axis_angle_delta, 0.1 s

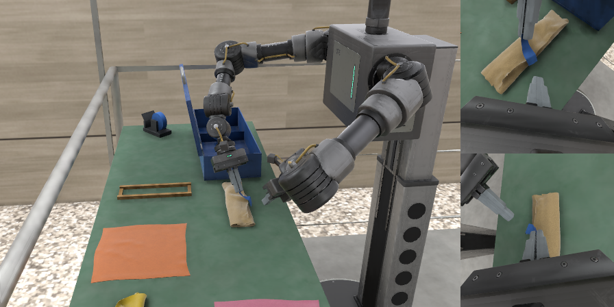R 451 5 66, -24 57 -78, 97 19 -16, 1. L 369 65 48, 39 -49 -78, -85 -52 -10, 0. Base. Camera 642 1306 786, -11 -90 -41, -99 13 0

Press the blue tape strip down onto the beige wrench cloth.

right position: 0.1 0.0 -0.6; rotation: -0.44 -0.86 0.25 0.1; gripper: 0.0
left position: 0.1 0.3 -0.4
base: 0.0 0.0 0.0
